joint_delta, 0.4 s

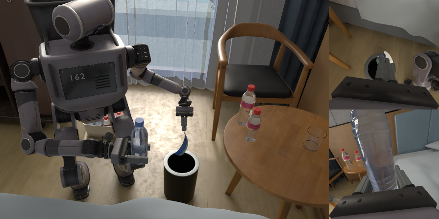R joints 35 6 -49 89 -113 23 -34, 500 136 758, 42 91 -4, 91 -42 0, 57. L joints -48 6 52 103 -89 67 -88, 152 459 504, 70 -28 -66, -37 -93 0, 2. Torso joints 152. Camera 1227 -74 1533, -75 29 -60, 35 94 2

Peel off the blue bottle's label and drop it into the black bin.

R500500500501498501502494 L551515476393495486431498
